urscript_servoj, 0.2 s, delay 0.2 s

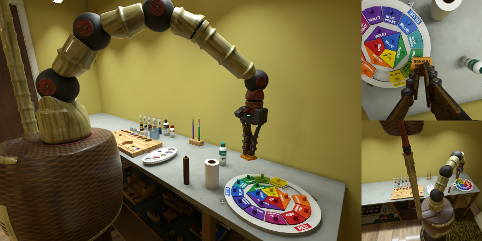R joints 52 40 27 63 2 51 -32, 482 -539 140, 0 2 -100, 37 93 2, 9. Torso joints 340. Base. Camera -225 -706 446, 79 57 -25, 58 -81 -3
servoj([0.9061, 0.6945, 0.4658, 1.0999, 0.0381, 0.8970, -0.5501])
rq_move(238)
set_torso([0.340])
set_base([0.000, 0.000, 0.0000])

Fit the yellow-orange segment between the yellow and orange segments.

servoj([0.9922, 1.0356, 0.2929, 0.7556, 0.0275, 1.0650, -0.4108])
rq_move(255)
